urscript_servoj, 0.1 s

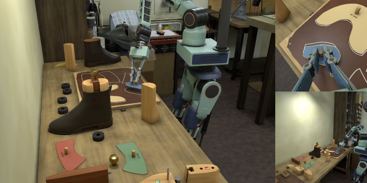R joints 58 61 61 141 56 -14 41, 396 154 77, 27 57 -78, 90 -43 0, 13. Torso joints 435. Base. Camera 581 1542 658, -13 -90 -42, -99 14 0
servoj([1.0128, 1.0612, 1.0704, 2.4693, 0.9788, -0.2395, 0.7107])
rq_move(232)
set_torso([0.435])
set_base([0.000, 0.000, 0.0000])

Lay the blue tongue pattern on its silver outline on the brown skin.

servoj([0.9928, 1.1196, 1.0756, 2.4600, 0.9483, -0.2941, 0.7268])
rq_move(255)
